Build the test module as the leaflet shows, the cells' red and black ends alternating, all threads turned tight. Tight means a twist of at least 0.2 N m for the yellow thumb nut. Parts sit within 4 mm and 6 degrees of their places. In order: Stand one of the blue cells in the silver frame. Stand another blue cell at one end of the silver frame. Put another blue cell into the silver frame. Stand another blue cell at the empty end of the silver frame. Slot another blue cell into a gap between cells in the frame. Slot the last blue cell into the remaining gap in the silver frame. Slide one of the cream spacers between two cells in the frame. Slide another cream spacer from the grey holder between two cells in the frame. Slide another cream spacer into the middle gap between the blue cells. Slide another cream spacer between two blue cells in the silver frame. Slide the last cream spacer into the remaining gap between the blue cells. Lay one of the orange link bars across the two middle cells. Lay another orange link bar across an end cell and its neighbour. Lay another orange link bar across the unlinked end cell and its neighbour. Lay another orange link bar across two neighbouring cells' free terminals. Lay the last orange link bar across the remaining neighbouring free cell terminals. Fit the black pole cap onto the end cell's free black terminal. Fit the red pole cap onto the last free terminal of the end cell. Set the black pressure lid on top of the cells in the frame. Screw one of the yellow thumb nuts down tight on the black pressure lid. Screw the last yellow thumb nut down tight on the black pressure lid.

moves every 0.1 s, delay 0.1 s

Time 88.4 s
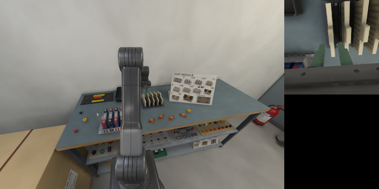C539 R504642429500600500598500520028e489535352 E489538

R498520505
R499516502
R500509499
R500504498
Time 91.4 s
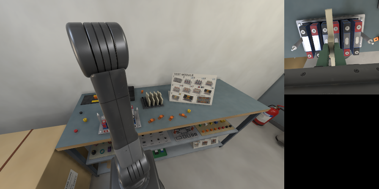C539 R447612381501600501598499520011e478513303 E489538

R459510464
R470514474
R482516484
R492511493
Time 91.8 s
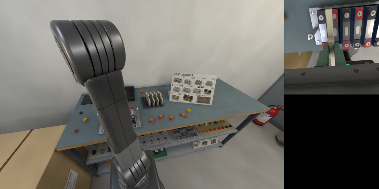C539 R434617369501600500598499520011e475513300 E489538

hold
hold
hold
hold
hold
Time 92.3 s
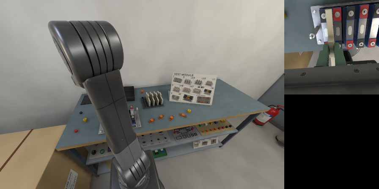C539 R433618368500600500598500520011e475513300 E489538

R501499501
R502500501
hold
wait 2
R501507499
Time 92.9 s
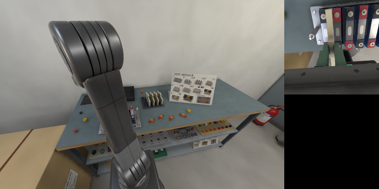C539 R433618369500600500598500520011e475513300 E489538

R501515498
R501518499
R501518499
R500524500
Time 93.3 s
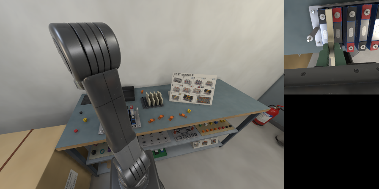C539 R434626368500600500598500520011e472514303 E489538

R500530499
R501528499
R501522500
R501517500
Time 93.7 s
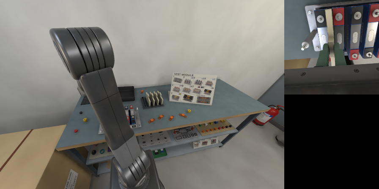C539 R434638368500600500598500520011e467516309 E489538

R501515499
R501514499
R501513500
R500508500
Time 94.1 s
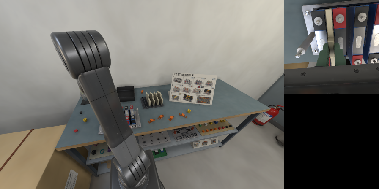C539 R434644369500600500598500520011e463518312 E489538

hold
hold
R501499500
hold
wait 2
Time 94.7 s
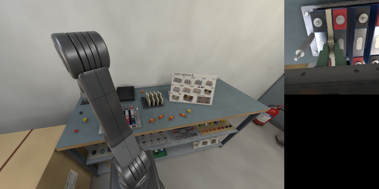C539 R434644369500600500598500520011e463518313 E489538

R501500499500500500510
R500500499500500500509
hold
hold
R501499499
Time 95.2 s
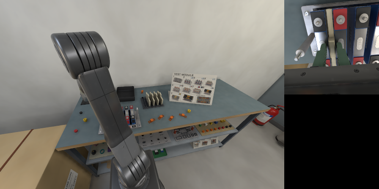C539 R433645369500600500598500520021e463518313 E489538

R501492499
R502482500
R509475505
R519473512500500500508
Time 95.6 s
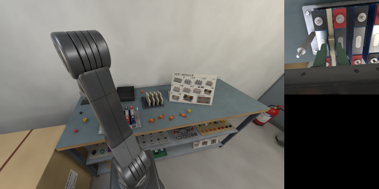C539 R434639369500600500598500520020e467516309 E489538

R531477522
R542484530
R548492534
R549496535
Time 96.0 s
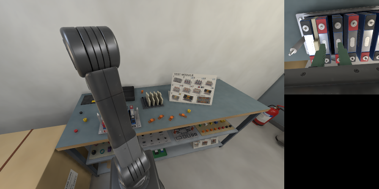C539 R448631380500600500598500520028e474516312 E489538

R549499535
R549502535
R549503535
R549504535
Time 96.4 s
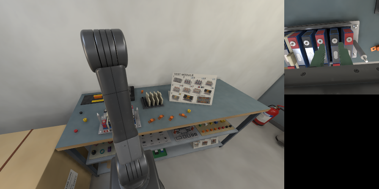C539 R469631395500600500598500520028e478518322 E489538

R549506535
R548507535
R548507535
R548507535
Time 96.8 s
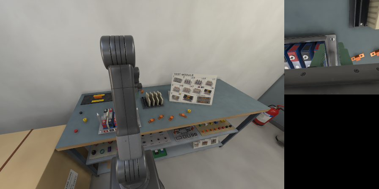C539 R490633411500600500598500520028e484524336 E489538

R547507533
R545507531
R537506526
R526505518
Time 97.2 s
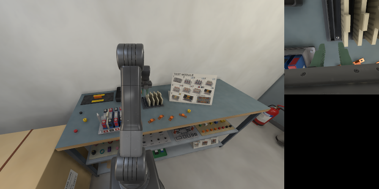C539 R510637425500600500598500520028e492532348 E489538

R514502509
R504500503
hold
hold
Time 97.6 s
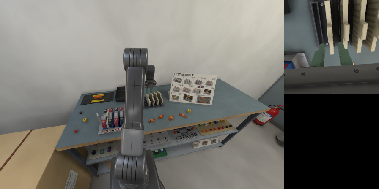C539 R515638429500600500598500520028e494534351 E489538

hold
hold
R499499498
hold
R499499498
R499499498
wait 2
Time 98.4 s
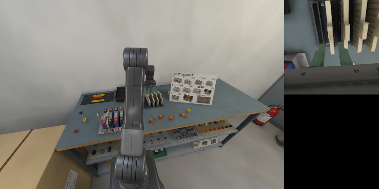C539 R515638429500600500598500520028e494534351 E489538

R498504503
R497510507
R497518509
R497522508
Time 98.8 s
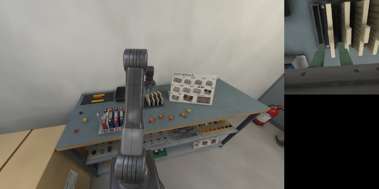C539 R514642432500600500598500520028e493537354 E489538

R498519504
R499514500
R500507499
hold
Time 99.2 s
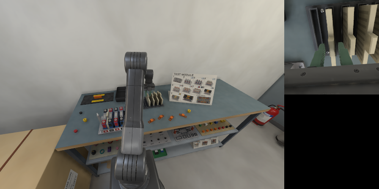C539 R514649433500600500598500520028e493540358 E489538

hold
R499499499500500500480
hold
hold
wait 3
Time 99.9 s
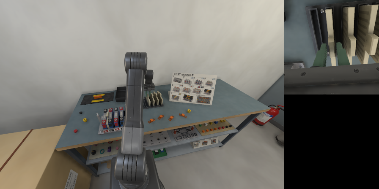C539 R514649433500600500598500520011e493540358 E489538

hold
R500499498500500500496
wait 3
R499487499
R498474499
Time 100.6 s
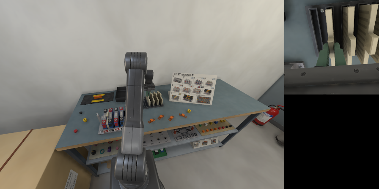C539 R514649433500600500598500520011e493539357 E489538

R494461494
R488454488
R477454479
R468460471
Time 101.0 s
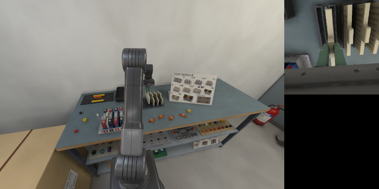C539 R510632430500600500598500520011e490531346 E489538

R461468465
R459474463
R457479461
R456483460
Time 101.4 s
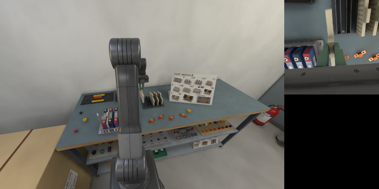C539 R494619415500600500598500520011e484521328 E489538

R455487460
R455489460
R455492460
R455494459
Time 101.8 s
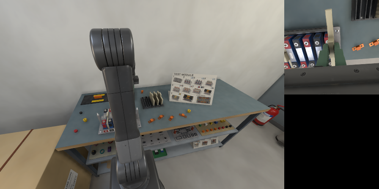C539 R474613398501600500598499520011e481515312 E489538

R455497459
R455500459
R456505461
R459509464
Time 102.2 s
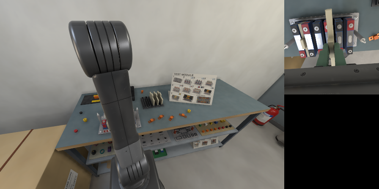C539 R455613380501600500598499520011e480513300 E489538

R470513474
R483514484
R493509494
R498503498
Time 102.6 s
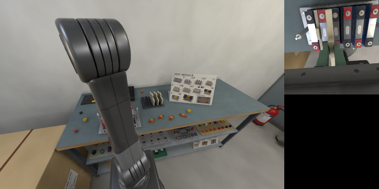C539 R444618370501600500598499520011e479512299 E489538

R500500500
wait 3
R501500500
hold
R501500500
hold
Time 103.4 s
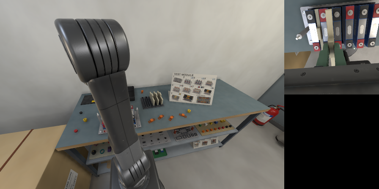C539 R444618370500600500598500520011e479512299 E489538

hold
R501508500
R501516500
R501518500
R501517499
R500523499
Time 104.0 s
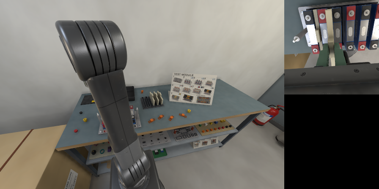C539 R444625371500600500598500520011e476513302 E489538

R500530499
R500528500
R501522500
R501517500
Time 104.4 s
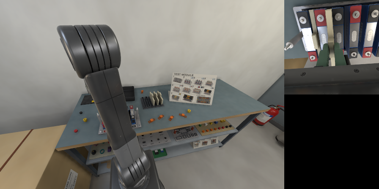C539 R444636370500600500598500520011e471515309 E489538

R501515499
R500514499
R500513499
R501508500
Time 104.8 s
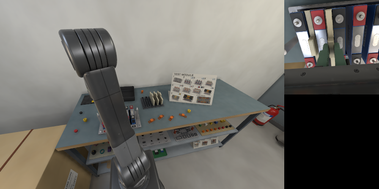C539 R444643371500600500598500520011e468517313 E489538

hold
hold
hold
R500500500
hold
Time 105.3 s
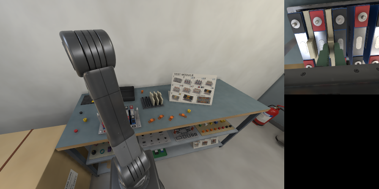C539 R444644371500600500598500520011e468517313 E489538

hold
hold
R501500499500500500510
R501500499500500500509
hold
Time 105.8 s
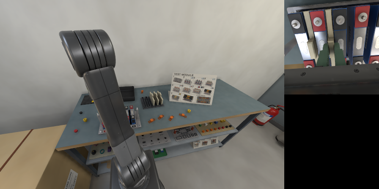C539 R444644371500600500598500520012e468517313 E489538

hold
R501499500
R501492500
R501482500
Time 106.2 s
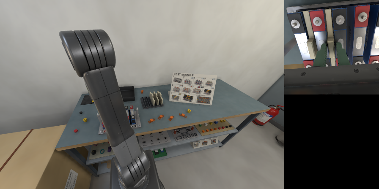C539 R444644371500600500598500520020e468517312 E489538

R508475504
R518472512500500500508
R531477522
R542484530
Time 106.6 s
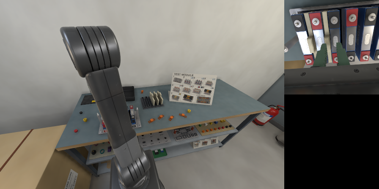C539 R449634375500600500598500520020e474515309 E489538

R548492534500500500500
R549497535
R549500535
R549501536
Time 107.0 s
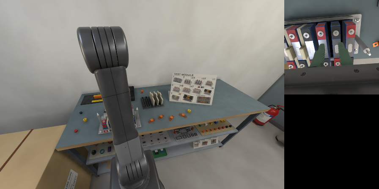C539 R469630389499600500598501520028e479517317 E489538

R549503535
R549505535
R548506535
R548506535
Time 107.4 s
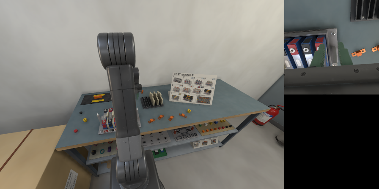C539 R490632405499600499598501520028e485522331 E489538

R548506535
R548507534
R547508533
R545508531
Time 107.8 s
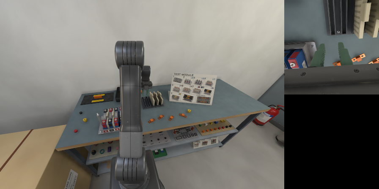C539 R511635421499600499598501520028e493530345 E489538

R536506526
R526504518
R514502509
hold
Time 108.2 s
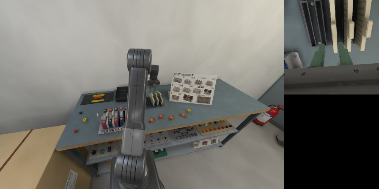C539 R525638431500600499598501520028e499537353 E489538

hold
hold
hold
hold
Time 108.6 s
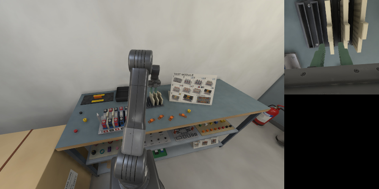C539 R526638431500600500598500520028e499537353 E489538

R498498499
hold
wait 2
R498505502
R497511507
